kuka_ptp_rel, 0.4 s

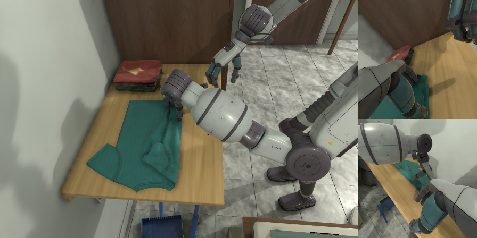R joints 40 39 -39 144 18 -93 46, 481 -80 885, 2 5 -100, 97 23 3, 58, tips 21 19 154, 30 97 155, 6 98 155. L joints 54 14 -30 95 51 -82 -36, 698 -34 803, 2 -4 -100, -30 95 -4, 76, tips 22 -6 153, 30 -103 155, 6 -103 154. Torso joints 464. Base. Camera 690 684 1491, -1 -69 -72, -99 8 -7

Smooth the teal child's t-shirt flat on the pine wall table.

R: GRIP(58.5)
L: PTP_REL {A1 0.46, A2 -0.68, A3 -0.43, A4 -0.73, A5 -0.42, A6 0.22, A7 0.19}
L: GRIP(87.1)
L: SET_thumb({thumb_x -1.0, thumb_y 3.6, thumb_z -0.5})
L: SET_index({index_x 0.0, index_y -9.0, index_z -0.8})
L: SET_middle({middle_x 0.0, middle_y -5.4, middle_z 0.0})
